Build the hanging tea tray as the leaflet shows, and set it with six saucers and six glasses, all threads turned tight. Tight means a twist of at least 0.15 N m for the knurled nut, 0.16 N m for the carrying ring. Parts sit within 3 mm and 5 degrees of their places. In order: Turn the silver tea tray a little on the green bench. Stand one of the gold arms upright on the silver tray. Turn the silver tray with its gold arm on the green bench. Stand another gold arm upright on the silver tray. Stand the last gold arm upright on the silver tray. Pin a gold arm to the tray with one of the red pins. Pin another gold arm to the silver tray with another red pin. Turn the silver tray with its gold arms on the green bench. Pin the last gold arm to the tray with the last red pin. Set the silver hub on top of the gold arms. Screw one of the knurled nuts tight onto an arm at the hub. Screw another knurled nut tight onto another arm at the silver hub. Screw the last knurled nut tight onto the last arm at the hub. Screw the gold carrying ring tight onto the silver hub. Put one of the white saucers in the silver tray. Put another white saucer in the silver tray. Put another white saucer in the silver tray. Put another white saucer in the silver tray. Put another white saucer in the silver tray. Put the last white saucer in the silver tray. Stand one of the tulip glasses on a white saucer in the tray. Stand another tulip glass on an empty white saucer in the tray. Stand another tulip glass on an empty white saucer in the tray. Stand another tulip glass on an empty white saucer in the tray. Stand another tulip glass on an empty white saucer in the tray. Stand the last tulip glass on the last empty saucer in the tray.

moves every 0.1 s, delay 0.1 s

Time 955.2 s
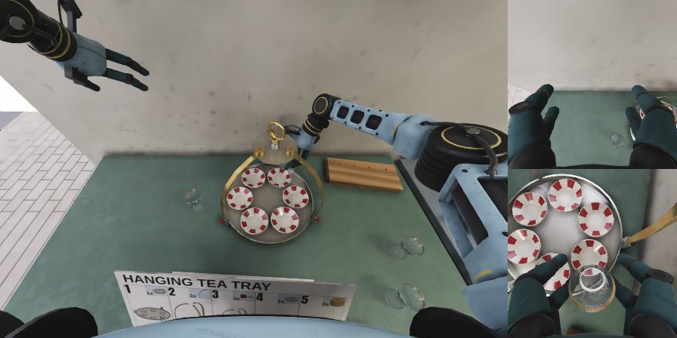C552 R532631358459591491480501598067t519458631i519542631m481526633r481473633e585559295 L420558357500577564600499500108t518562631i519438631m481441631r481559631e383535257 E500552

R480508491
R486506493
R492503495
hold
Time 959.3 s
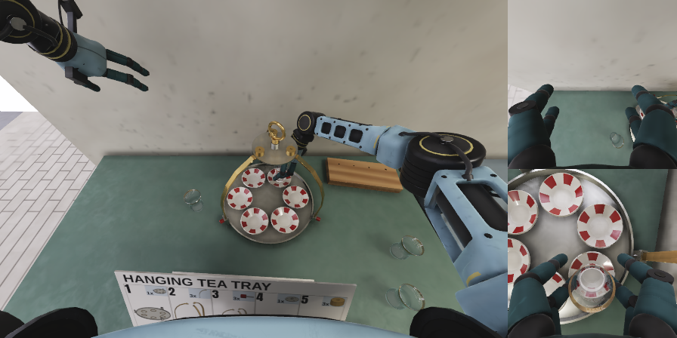C552 R524642354461592492480500598067t519458631i519542631m481526633r481473633e581564296 L420558357500577564600499500108t518562631i519438631m481441631r481559631e383535257 E500552

Rm500516500r500484500
Rm500512499r500489499
Rm500503498r500498498
Rm500499498r500502498
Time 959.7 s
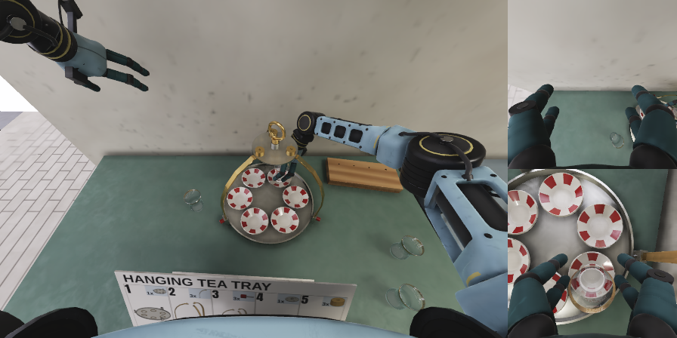C552 R524642354461592492480500598067t519458631i519542631m481543633r481457633e581564296 L420558357500577564600499500108t518562631i519438631m481441631r481559631e383535257 E500552

hold
hold
Rr500501500
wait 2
R502497499 L502502497499504501500t500488500i500512500m500511500r500488500
R503493499 L504507494497508503500
R506487500 L508517489494516505500t500488500i500512500m500511500r500488500
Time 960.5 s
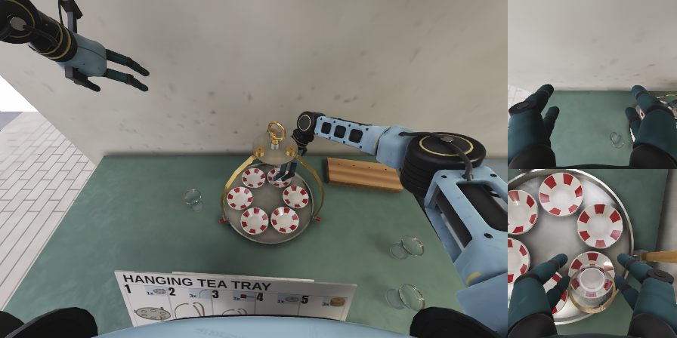C552 R524642354461592492480500598067t519458631i519542631m481540631r481460631e581564296 L420558357501577564600499500104t518560631i519440631m481443632r481557631e383535257 E500552

R509482501e505490501 L512527483492523507500t500489500i500511500m500510500r500490500
R514478503e506488501 L517540476490529508500t500495500i500504500m500504500r500495500
R518477504e508488499 L520550470489533508500t500495500i500504500m500504500r500496500
R522477506e508490498 L523559466490534507500t500497500i500504500m500503500
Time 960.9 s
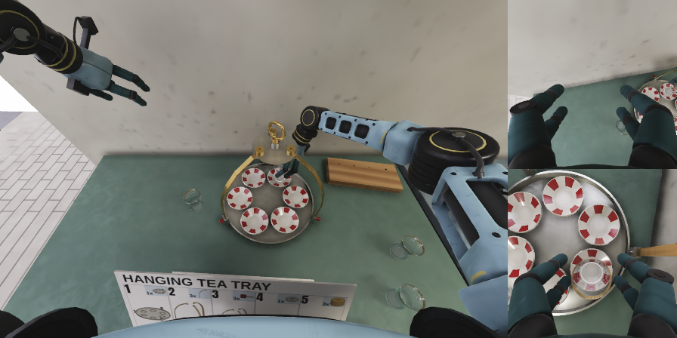C552 R525638355461592492480500598067t519458631i519542631m481540631r481460631e583561296 L422564354507581558598504482077t518546631i519453631m481454632r481545631e382538256 E500552

R525479507e506494500 L525563463491532505500t500493500i500511500m500510500r500489500
R528481509499500500500e504495499 L527565462492530503500t500498500i500503500m500502500r500499500
R529482509e504495498 L527566462493527502500t500492499i500511499m500511499r500488499
R529482509e502495500 L527567462494525501500t500502500i500498500m500497500r500504500
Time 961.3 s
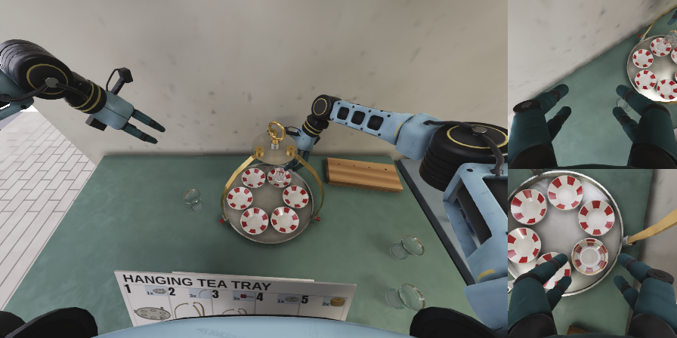C552 R534630358461592492480500598067t519458631i519542631m481540631r481460631e587558295 L431586342521588543582508444064t518540631i519460631m481461632r481538631e380543253 E500552

R529481509500501500500 L526567462494523499500
R529478507501505498500 L526565463495521498500i500495500
R529473506501510495500 L525563466496519498500
R529465502502518492500 L523559472497516498500
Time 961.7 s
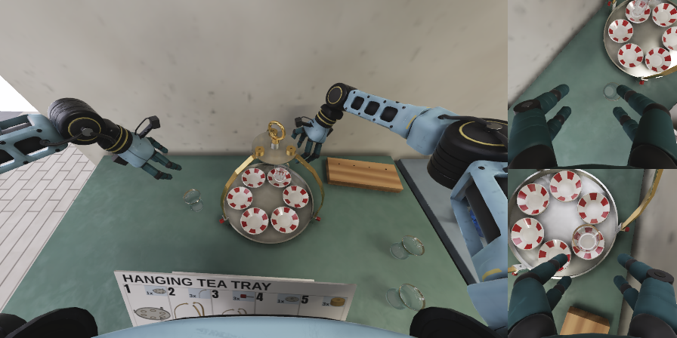C552 R543624361461592493482500598067t519458631i519542631m481540631r481460631e589555294 L440608330530591530564504424066t518541631i519460631m481459632r481541631e379548251 E500552

R529457500503527490500 L521554479498512498500
R529450497505535490500e532461478 L518545488499508498500e507505519
R529445495506540491500e530459475 L514535495
R530442493507543493500e528459471 L510524499500502500500
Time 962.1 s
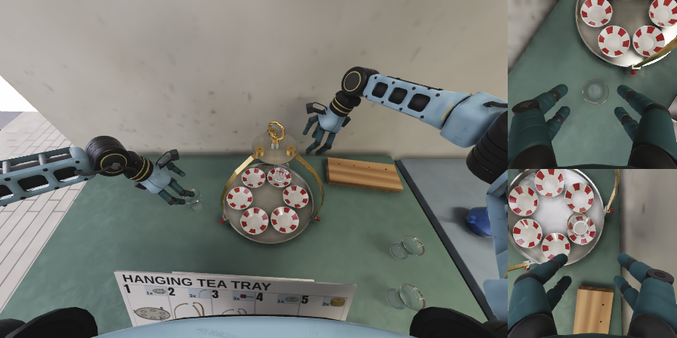C552 R551614362469595502502499600067t519458631i519542631m481540631r481460631e598546289 L446625323536591523553501415067t518542631i519458631m481458632r481542631e380552255 E500552

R531441493509544495500 L507516501
R531441493510545499500
R531442494512545502500
R532443494513544506500
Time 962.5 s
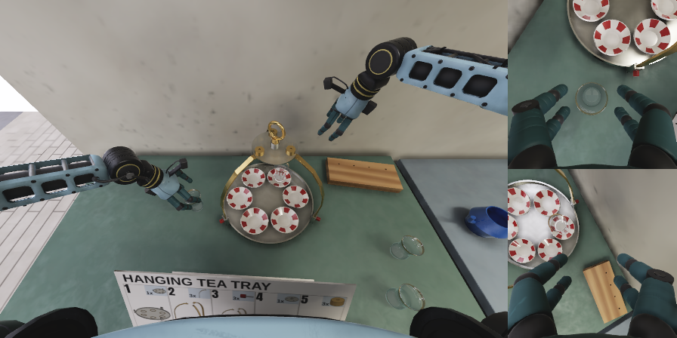C552 R561595361482596523548488587067t519458631i519542631m481540631r481460631e607534279 L449633322536591521550500413067t518542631i519458631m481458632r481542631e382552259 E500552

R532443494514543509500
R533445494515542513500
R532448494516540515500e519495468 L500500499
R530453494516536516500
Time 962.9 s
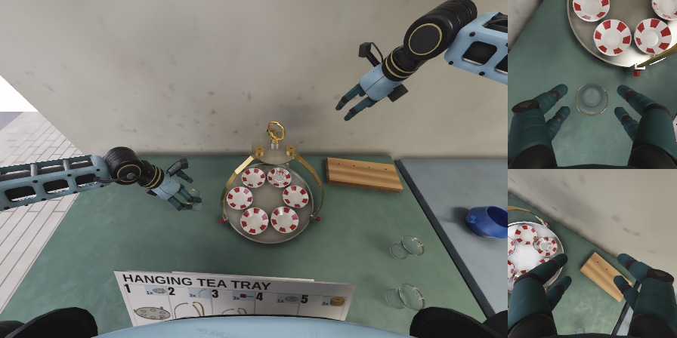C552 R572577360493590543584482551067t519458631i519542631m481540631r481460631e615530268 L450633323536591521550500414067t518542631i519458631m481458632r481542631e382552260 E500552

R526460495514530516500
R520470496511523514500
R515479497508516510500
R509488498505509506500
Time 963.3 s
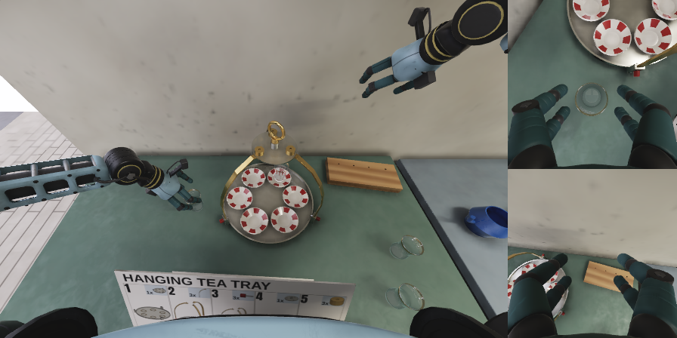C552 R582560359498579561599495510067t519458631i519542631m481540631r481460631e620530260 L450634323536591521550500414067t518542631i519458631m481458632r481542631e382552260 E500552

hold
L500499499
hold
hold
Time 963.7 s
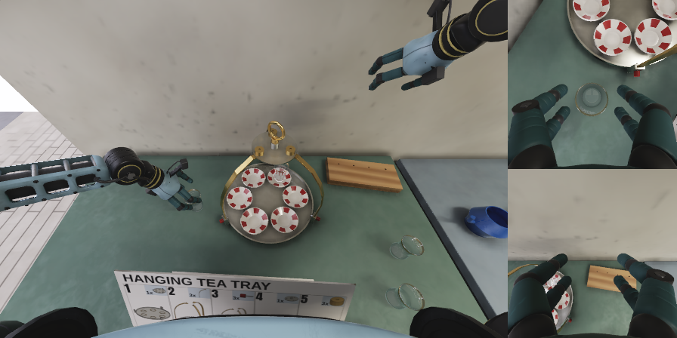C552 R584557359499576564600501502067t519458631i519542631m481540631r481460631e622531258 L450634323536591521550500414067t518542631i519458631m481458632r481542631e382552260 E500552

hold
hold
R499499499
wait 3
L501502500
L501504500
L503509502
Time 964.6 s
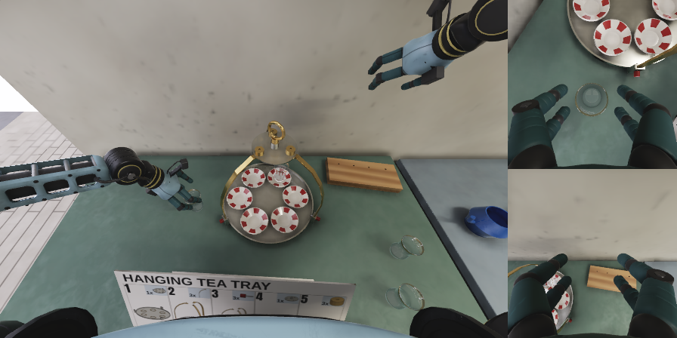C552 R584557359499576564600500502067t519458631i519542631m481540631r481460631e621531258 L450634323536591521550500414067t518542631i519458631m481458632r481542631e382552260 E500552

L504512502
L506516503
L506518504
L507518504
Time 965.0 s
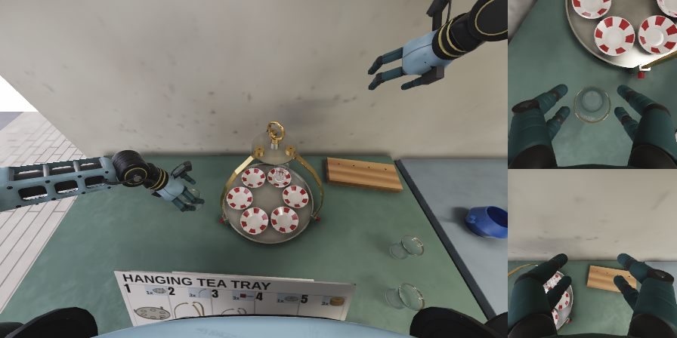C552 R584557359499576564600500502067t519458631i519542631m481540631r481460631e621531258 L451638324536591521550500414067t518542631i519458631m481458632r481542631e383553263 E500552

L506516503
L505511502
R499500498 L503508501
hold
